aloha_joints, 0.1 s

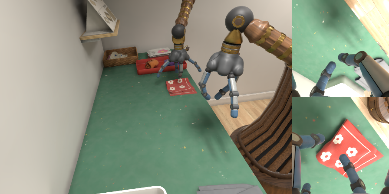R joints 44 79 -123 98 72 -60 -30, 625 -230 71, 0 0 -100, -3 100 0, 53, tips 0 -62 179, 139 0 161, 0 10 179, -138 0 161. L joints 70 34 -80 122 34 -112 31, 591 294 219, 18 0 -98, -98 -3 -18, 16, tips 0 6 176, 139 0 161, 0 -30 179, -140 0 160. Torso joints 482. Base. Camera 867 926 644, 0 -85 -52, -99 7 -10
[1.214, 0.591, -1.396, 2.124, 0.590, -1.959, 0.536, 0.08, 0.000, 0.006, 0.176, 0.139, 0.000, 0.161, 0.000, -0.030, 0.179, -0.140, 0.000, 0.160, 0.769, 1.384, -2.144, 1.704, 1.262, -1.040, -0.521, 0.27, 0.000, -0.062, 0.179, 0.139, 0.000, 0.161, 0.000, 0.010, 0.179, -0.138, 0.000, 0.161, 0.482, 0.000, 0.000, 0.000]

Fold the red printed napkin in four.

[1.215, 0.591, -1.396, 2.124, 0.590, -1.959, 0.536, 0.08, 0.000, 0.006, 0.176, 0.140, 0.000, 0.160, 0.000, -0.030, 0.179, -0.140, 0.000, 0.160, 0.764, 1.393, -2.138, 1.718, 1.270, -1.047, -0.511, 0.27, 0.000, -0.063, 0.179, 0.141, 0.000, 0.160, 0.000, 0.010, 0.179, -0.140, 0.000, 0.160, 0.482, 0.000, 0.000, 0.000]
